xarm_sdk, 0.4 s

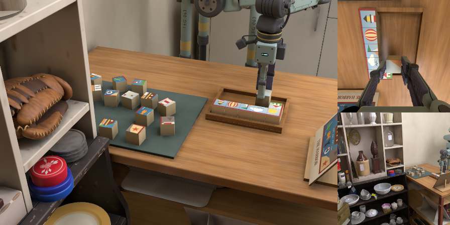R 637 261 81, 0 0 -100, -100 1 0, 37. Base. Camera 1742 383 657, -80 -30 -52, -34 94 -1
arm.set_servo_cartesian([636.8, 260.7, 81.0, -179.9, 0.0, -90.8])
arm.set_gripper_position(263)
base.move(0.0, 0.0, 0.0)

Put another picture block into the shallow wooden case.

arm.set_servo_cartesian([636.8, 263.4, 58.7, -179.9, 0.1, -90.8])
arm.set_gripper_position(229)
base.move(-0.1, 0.1, 0.0)
